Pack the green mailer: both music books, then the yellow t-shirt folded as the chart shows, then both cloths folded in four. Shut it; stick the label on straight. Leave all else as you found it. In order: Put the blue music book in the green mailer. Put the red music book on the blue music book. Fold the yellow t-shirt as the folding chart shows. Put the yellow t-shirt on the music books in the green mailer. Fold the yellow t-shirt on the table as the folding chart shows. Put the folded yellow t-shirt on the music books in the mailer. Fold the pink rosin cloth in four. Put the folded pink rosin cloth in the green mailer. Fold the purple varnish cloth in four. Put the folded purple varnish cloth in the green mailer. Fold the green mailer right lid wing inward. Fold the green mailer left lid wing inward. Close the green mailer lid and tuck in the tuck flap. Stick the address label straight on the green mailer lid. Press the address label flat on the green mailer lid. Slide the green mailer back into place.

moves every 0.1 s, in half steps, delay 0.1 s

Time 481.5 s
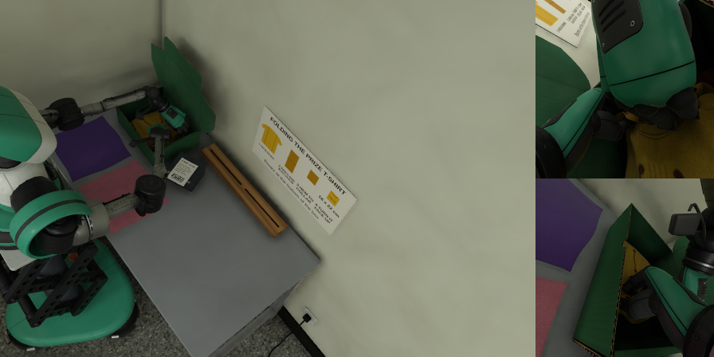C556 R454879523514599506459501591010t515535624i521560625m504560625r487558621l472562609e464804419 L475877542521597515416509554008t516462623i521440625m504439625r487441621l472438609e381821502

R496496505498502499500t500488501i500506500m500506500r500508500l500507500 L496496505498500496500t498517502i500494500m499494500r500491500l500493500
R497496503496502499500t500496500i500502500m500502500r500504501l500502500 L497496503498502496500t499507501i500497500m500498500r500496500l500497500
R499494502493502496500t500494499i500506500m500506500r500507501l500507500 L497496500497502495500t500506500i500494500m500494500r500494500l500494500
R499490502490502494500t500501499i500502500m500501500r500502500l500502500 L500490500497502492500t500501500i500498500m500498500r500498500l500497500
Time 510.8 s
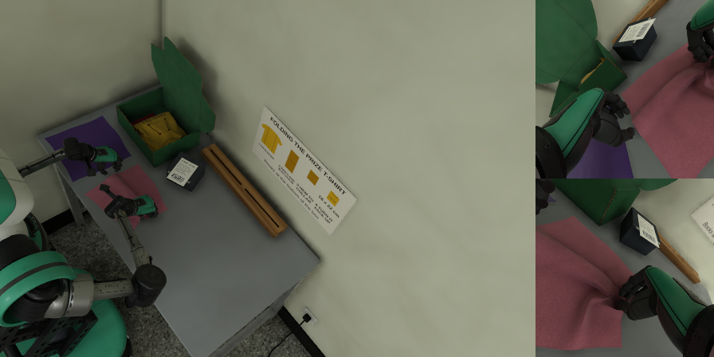C556 R451885444500600501570499572008t515536623i521559625m504560625r487560621l472562609e472817351 L417875482501600502418502443029t515475624i521431625m504431625r488431622l473429609e322849433

R500502500t500485501i500506500m500506500r500507500l501507500 L500504497t500504500i500497500m500497500r500497500
Rr500504500 L500504497t500504500i500496500m500496500r500496500l500496500
Rt500486500i500506500m500506500r500507500l500506500 L501502496t500503500
R500498497 L500502494t500502500m500497500
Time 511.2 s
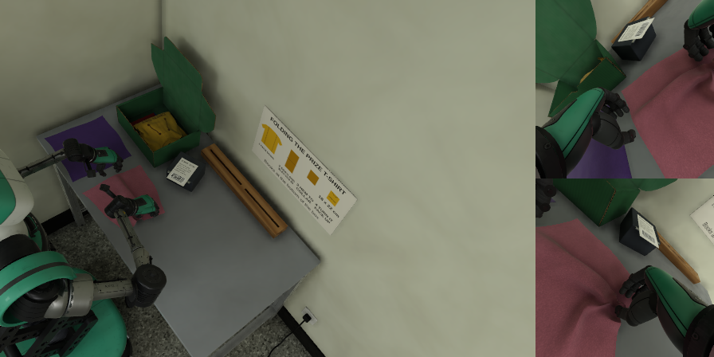C556 R452885445500600501570499572027t515524624i521566625m504566625r487567621l473569609e472817351 L417875482501600502418502443038t515479624i521427625m504427625r487426622l473425609e322849432

R500492497t500490500i500505500m500505500r500505500l500505500 L500504494r500499500l500499500
R500484497t501492500i500505500m500505500r500504500l500505500 L501504496t500501500i500499500l500499500
R501476498t501499500 L501504496
R503474497t500503500i500504500m500504500r500504500l500504500 L501504496t500501500r500499500l500499500
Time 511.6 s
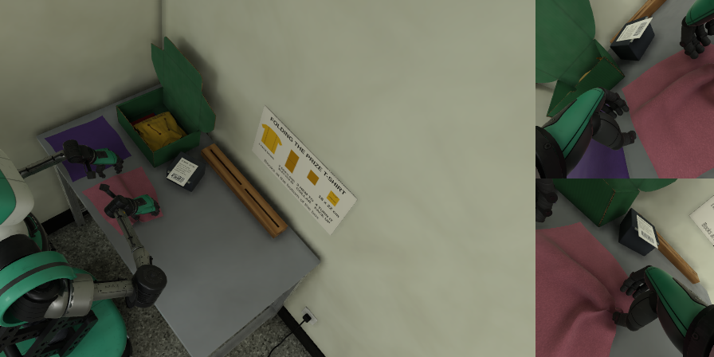C556 R452882444500600501570499572045t515513624i521573625m504573625r487573622l472576609e473816350 L417876480501600502418502443041t515481624i521425625m504425625r487425622l473423609e322849431

R503478497t500505500 L501504496
R501484498
Rt500502500 L500500497
hold
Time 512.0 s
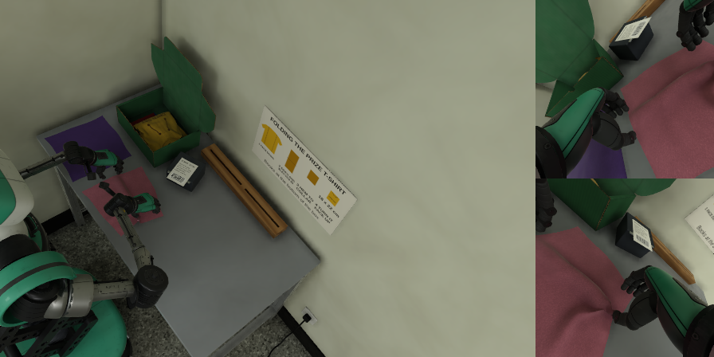C556 R452879444501600501570499572043t515517624i521575625m504576625r487576622l473578609e473815349 L417877480501600502418502443042t515481624i521425625m504425625r487424622l473422609e321849431

hold
hold
L507506495500504500500
L512514489500508500500
L514520486500508500500
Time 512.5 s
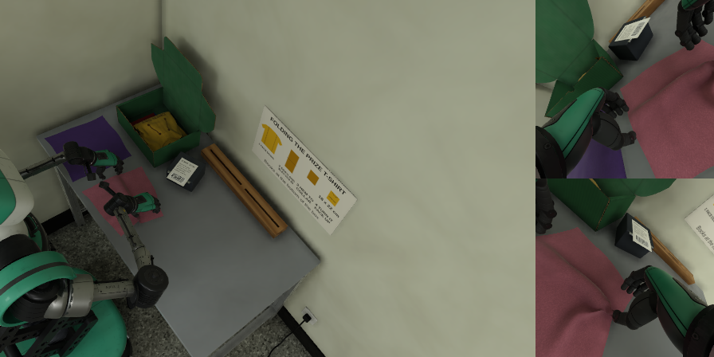C556 R452879444500600501570499572043t515518624i521575625m504576625r487576622l473578609e473815349 L418878479501600502417502445042t515481624i521425625m504425625r487424622l473422609e322849431

L512522489500506500500
L506522492
L503520497
L501518498
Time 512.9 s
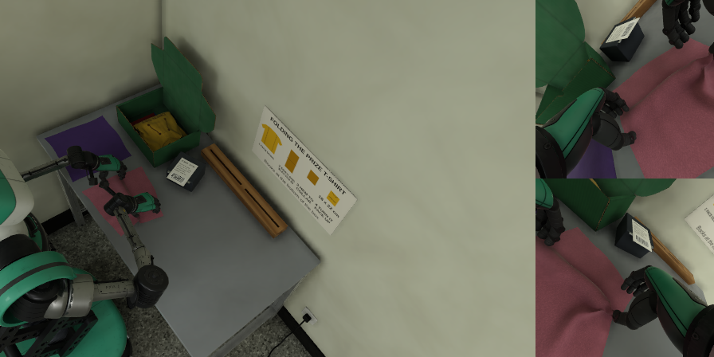C556 R452879444500600501570499572043t515518624i521575625m504576625r487576622l473578609e473815350 L420882477501600502415502448042t515481624i521425625m504425625r487424622l473422609e322849430

L501514498
hold
L498502499
Lt501500500
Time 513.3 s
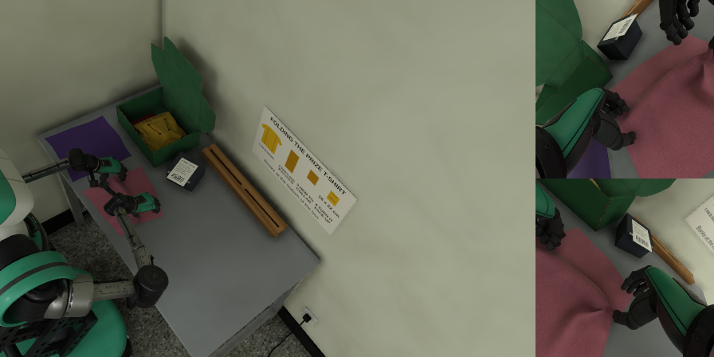C556 R452879444500600501570499572043t515518624i521575625m504576625r487576622l473578609e473815350 L420884477501600502415502447041t514481624i521425625m504425625r487424622l473422609e322850430

hold
Lt501501500
L500504500
Li499500500
Lt502501500
Li499499500
hold
Lt502501501i500499500
L500506500
Lt501498500i501502500m500502500r500503500l500502500
L498506499t501495500m500501500r500506500l500506500
Lt501486498i500508499m500503500
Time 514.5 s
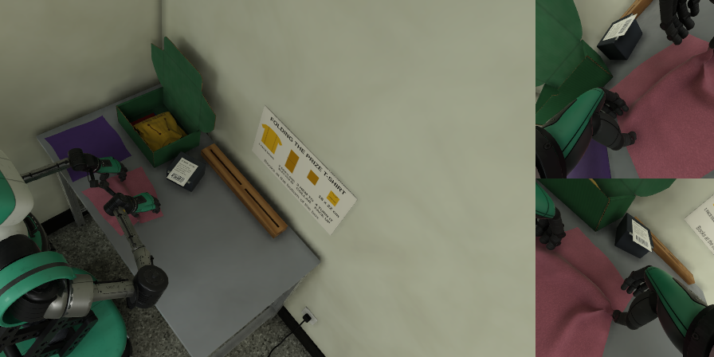C556 R452879443500600501570499572043t515518624i521575625m504576625r487576622l473578609e473815350 L420884477501600502415502448041t514481624i521426625m504426625r487427622l473425609e322850430

Lt502477495i499511498m500505499r500504500l500504500
L500504500t503475493i499513497m500507498r500503500l500503500
Lt502482494i500511497m500508498r500504500l500504500
Lt500495499i500505499m500505500r500505500l500505500
